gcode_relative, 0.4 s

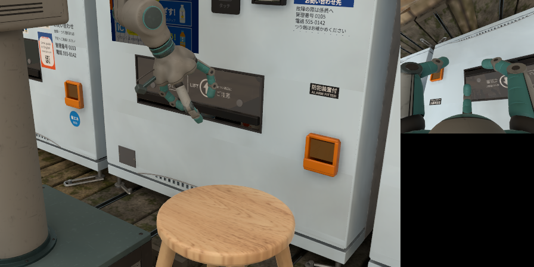R 450 -215 190, 51 -13 -85, 69 65 32, 83, tips 0 -58 178, 42 24 177, -42 24 177. Camera -498 -971 553, 74 58 -35, 62 -79 0

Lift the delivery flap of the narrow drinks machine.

G91 G1 X41.5 Y47.3 Z-35.1 A17.3 B-12.2 C-11.2 S99.3
M100 (index) 4.6 3.7 0.3
M100 (middle) -4.6 3.7 0.3
